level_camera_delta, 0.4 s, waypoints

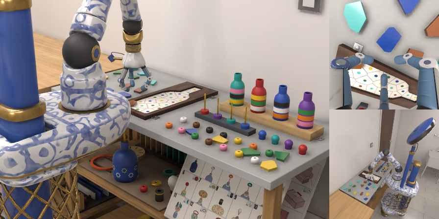R -118 666 1925, 0 100 0, 72 0 70, 51, tips 0 -34 136, 29 17 136, -29 17 136. Base. Camera 708, 0 36 93, 100 0 0

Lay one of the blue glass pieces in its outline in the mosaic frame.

R420510560500400500502t500499500i501501501m499501501 B500500500
